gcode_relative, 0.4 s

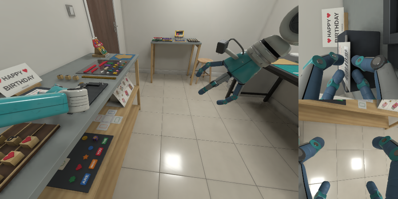R 504 -172 960, 31 48 -82, 71 -69 -14, 94, tips 0 -54 123, 54 0 123, 0 53 123, -54 0 123. L 549 437 877, 44 86 -24, 61 -49 -62, 20, tips 0 16 123, 17 0 123, 0 -17 123, -17 0 123. Base. Head 3 35. Camera 164 5 1145, 82 4 -58, 5 -100 0

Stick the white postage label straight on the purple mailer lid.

T1 G91 G1 X0.0 Y0.0 Z0.0 A0.0 B0.0 C0.0 S93.5
T2 G91 G1 X0.0 Y0.0 Z0.0 A0.0 B0.0 C0.0 S6.6
T2 M100 (thumb) 0.0 -4.9 0.1
T2 M100 (index) -5.4 0.0 0.1
T2 M100 (middle) 0.0 5.3 0.1
T2 M100 (ring) 5.3 0.0 0.1
